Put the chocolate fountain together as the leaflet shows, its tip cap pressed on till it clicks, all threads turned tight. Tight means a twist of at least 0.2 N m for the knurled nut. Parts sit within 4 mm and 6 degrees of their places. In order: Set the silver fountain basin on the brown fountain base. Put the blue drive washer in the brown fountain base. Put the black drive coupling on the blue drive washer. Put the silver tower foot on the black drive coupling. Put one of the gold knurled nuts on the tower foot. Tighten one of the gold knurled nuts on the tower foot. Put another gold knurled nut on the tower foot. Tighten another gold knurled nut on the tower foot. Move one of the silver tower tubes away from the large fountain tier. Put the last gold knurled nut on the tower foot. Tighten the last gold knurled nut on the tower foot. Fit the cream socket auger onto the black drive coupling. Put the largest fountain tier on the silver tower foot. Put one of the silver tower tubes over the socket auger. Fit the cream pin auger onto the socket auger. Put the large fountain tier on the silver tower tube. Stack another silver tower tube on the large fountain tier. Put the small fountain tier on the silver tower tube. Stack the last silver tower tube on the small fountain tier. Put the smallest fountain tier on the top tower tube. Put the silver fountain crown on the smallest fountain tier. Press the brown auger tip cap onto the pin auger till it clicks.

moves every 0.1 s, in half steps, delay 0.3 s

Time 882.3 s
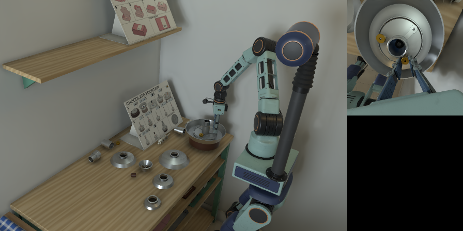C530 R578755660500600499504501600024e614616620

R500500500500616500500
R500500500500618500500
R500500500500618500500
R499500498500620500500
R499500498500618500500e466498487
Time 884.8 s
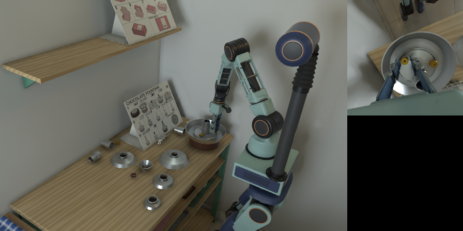C530 R578756659500600499436500423033e578616606

R504482500500386500500
R509486500500382500500
R512492500500382500500e548488513
R510498501499382498500e547492515
R505500502499384498500
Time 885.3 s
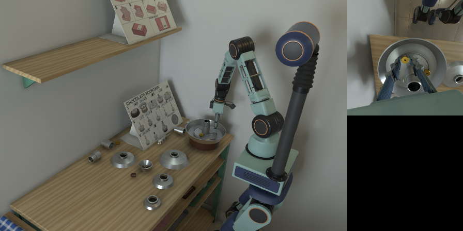C530 R579752659500600500500500400033e587612607

R500500500498382501500
R500500500498382501500
R500500500500384500500
R500500500500382500500
R500500500500382500500
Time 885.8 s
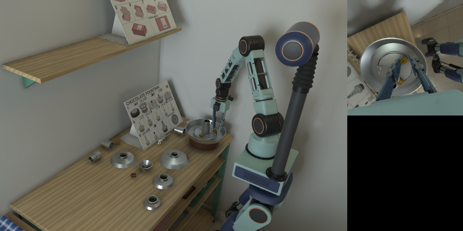C530 R580752659501600499590499456033e598611611

R500500500498382501500
R500502500498384501500
R497502499500384500500
R493502499500384500500e536510517
R488504500500384500500
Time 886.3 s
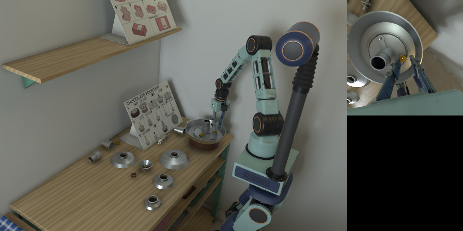C530 R580752659500600499578500562033e607612614

R489512501500384500500
R493518499500384500500
R500518500500392500500
R502512499500430500500
R500504500
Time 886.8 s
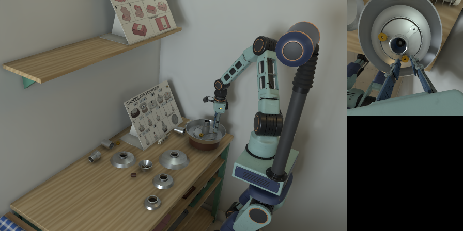C530 R578754660501600500480500598033e616616620

R498500501500496500500
R500500500
hold
R500500500500502500479
hold
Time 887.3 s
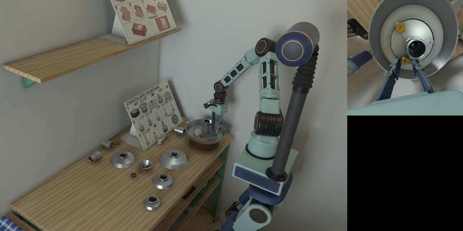C530 R578755660501600500441501581033e619618622

hold
hold
hold
hold
R500500500500508500500
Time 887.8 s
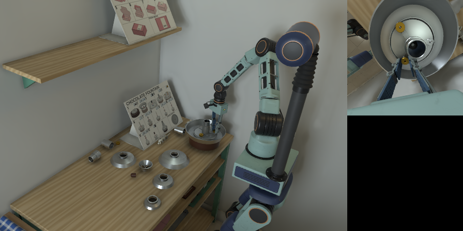C530 R578756660500600500442501581024e618618622

R500500500500550500500
R500500500500594500500
R500500500500614500500e468488488
R500500500500618500500
R500500500500618500500
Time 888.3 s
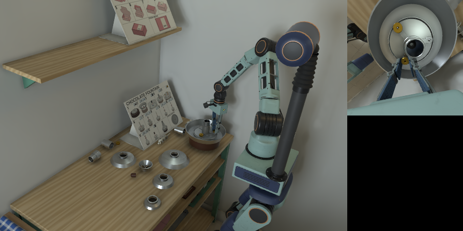C530 R578756660500600499464501593023e615616620

R500500500500618500500
R500500500500618500500
R500500500500616500500
R500500500500618500500
R499500498500618500500
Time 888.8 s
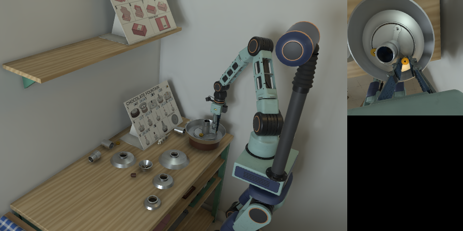C530 R578756660500600499568500573023e605614617

R499500498500618500500
R499500498500616500500
R499500498500616500500e468502488
R499500498500618500500
R497500499500620500500
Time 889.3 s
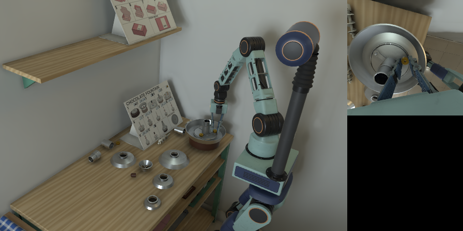C530 R578756660500600499598500481023e596613613

R497500499500616500500
R497500499500618500500
R497500499500618500500
R497500499500614500500
R498500501500606500500e468508488
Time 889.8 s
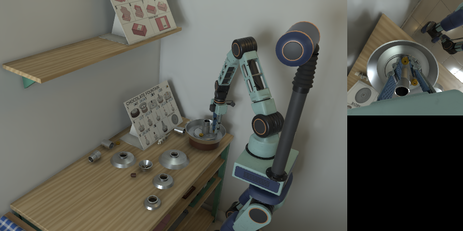C530 R578756660500600499515499401023e584614609

R498500501500566500500
R498500501500524500500
hold
hold
R498500501500498500510
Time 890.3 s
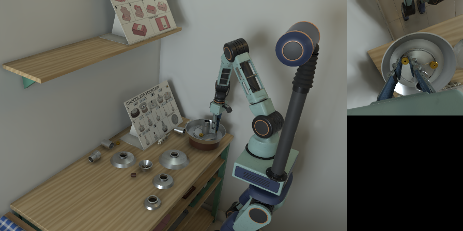C530 R578756659500600499437500422023e577616606

hold
hold
hold
R500498500500490500500
R500492500500450500500
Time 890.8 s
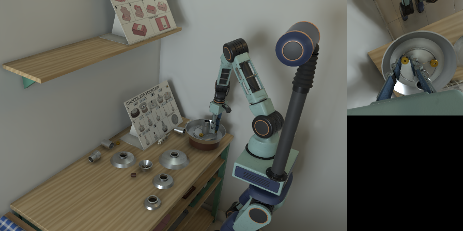C530 R578756660500600499436500423033e577616606

R502484499500408500500
R506482499500388500500
R509486500500384500500
R510492501500380500500
R509498500500384500500
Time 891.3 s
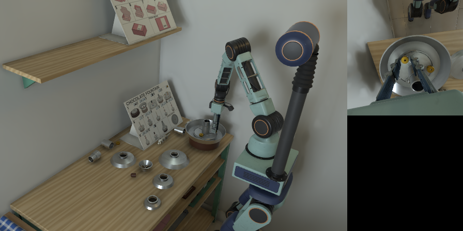C530 R578753660500600500478500403033e583613606

R506500499500382500500
R503500501500382500500
R500500500499382498500e544500517
R500500500499384498500
R500500500498382501500
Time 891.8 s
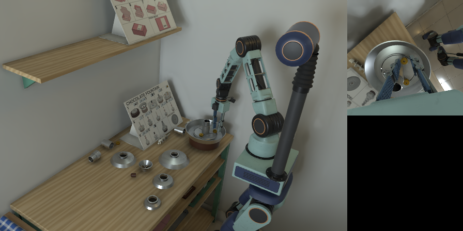C530 R580752659500600500570500429033e592611608

R500500500498382501500
R500500500500382500500
R500500500500382500500
R497500499500382500500
R493502499500382500500
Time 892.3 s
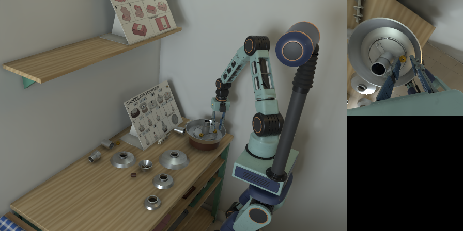C530 R580752660500600500591500542033e605611613

R488506500500382500500
R489512501498382501500
R494518501498384501500
R498518501500390500500
R500512500500430500500
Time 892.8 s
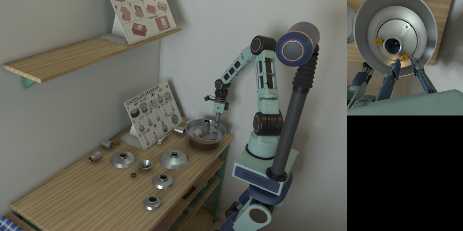C530 R579752659500600500512500599033e611613616

R499504498500476500500
hold
hold
R500500500500502500479
hold
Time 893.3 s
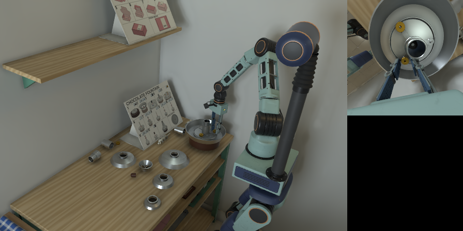C530 R578756660500600499441501581033e617617621

R500500500500500500500
hold
hold
hold
R500500500500508500500
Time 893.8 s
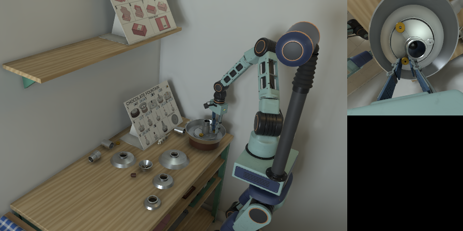C530 R578756660500600499442501581024e617617621

R500500500500550500500
R500500500500594500500
R500500500502614499500
R500500500502616499500e466490487
R502500499500618500500
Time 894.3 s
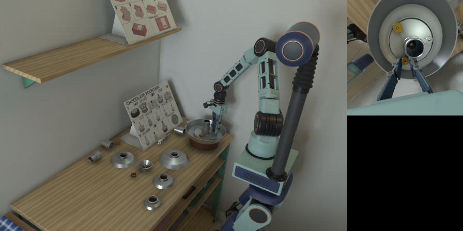C530 R578756660500600499456501590024e616617621

R502500499500618500500
R500500500500618500500
R500500500499616498500
R500500500499618498500
R500500500500618500500
